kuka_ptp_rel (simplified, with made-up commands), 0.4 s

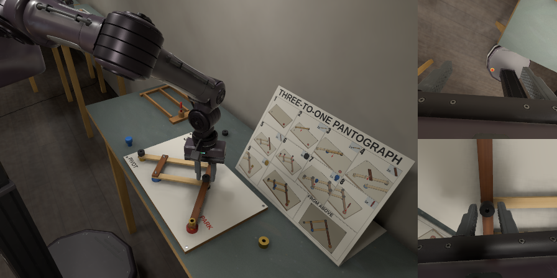R joints 36 91 -75 99 -52 -5 -112, 305 -501 59, 0 -1 -100, -47 88 0, 32. L joints -29 130 34 116 -72 29 142, 429 291 355, 0 0 -100, 0 -100 0, 110. Torso joints 889. Base. Camera -227 -935 704, 63 50 -60, 61 -79 -1

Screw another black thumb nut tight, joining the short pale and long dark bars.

R: PTP_REL {A1 0.01, A2 -0.04, A3 0.02, A4 -0.15, A5 -0.06, A6 0.14, A7 -0.11}
R: GRIP(17.6)
